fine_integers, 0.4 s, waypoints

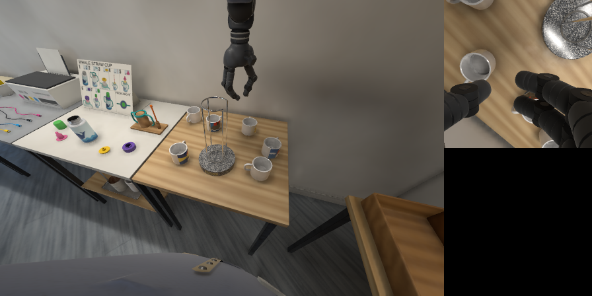R 696 175 1047, 2 -2 -100, -72 69 -3, 26, tips 0 -42 176, 15 6 176, -15 6 176. Camera 131 27 1330, 65 25 -72, 35 -94 0
69569,17539,104741,-12337,28771,-452,2570,0,-4205,17635,1517,616,17562,-1517,615,17562

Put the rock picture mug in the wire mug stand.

73777,15629,103560,-21958,21810,-688,2538,0,-4209,17629,1517,579,17545,-1517,579,17545
